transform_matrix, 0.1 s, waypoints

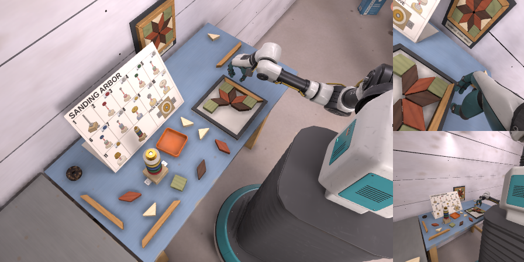R 444 -384 65, -1 0 -100, 97 -23 -1, 30, tips 15 25 124, 23 70 125, 6 70 126, -10 40 65, -21 39 59. Base. Camera 270 436 1051, 19 -44 -88, -90 -44 3
matrix: 0.228 0.973 -0.010 0.444 0.974 -0.229 -0.002 -0.384 -0.004 -0.009 -1.000 0.065; gripper: 0.030; thumb: 0.015 0.025 0.124; index: 0.023 0.070 0.125; middle: 0.006 0.070 0.126; ring: -0.010 0.040 0.065; little: -0.021 0.039 0.059
base: 0.000 0.000 0.000

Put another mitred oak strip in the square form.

matrix: 0.230 0.973 -0.006 0.483 0.973 -0.230 -0.004 -0.449 -0.005 -0.005 -1.000 0.065; gripper: 0.031; thumb: 0.015 0.023 0.124; index: 0.024 0.070 0.125; middle: 0.006 0.071 0.126; ring: -0.010 0.040 0.066; little: -0.022 0.039 0.059
base: 0.000 -0.001 -0.001
